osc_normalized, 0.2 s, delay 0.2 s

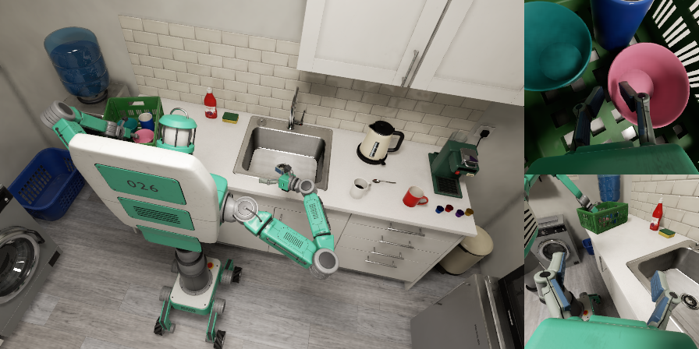R 294 -329 243, 37 90 -23, 86 -43 -28, 116. L 531 494 52, 58 -18 -79, 4 -97 25, 26. Base. Camera -701 -440 1467, 62 9 -78, 20 -98 5

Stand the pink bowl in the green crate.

[0.000, 0.000, 0.000, 0.000, 0.000, 0.000, -1.00, -0.007, 0.031, 0.122, 0.000, 0.000, 0.000, 0.55, 0.000, 0.000, 0.000]
